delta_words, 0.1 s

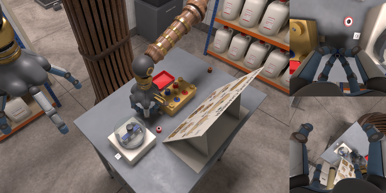R -310 444 339, 0 100 0, 72 0 69, 195, tips 0 -110 179, 109 0 179, 0 109 179, -109 0 179. L -29 774 542, 0 100 0, 7 0 -100, 17, tips 0 18 178, 19 1 178, 1 -19 178, -17 -1 178. Base. Camera 816, -4 78 63, 100 5 0

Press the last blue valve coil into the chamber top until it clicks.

R right 0t500500500i500500500m500500500r500500500 L right 9 up 42 away 2 ccw 5 close 15t500482488i473497483m497527483r526503483 B500500500
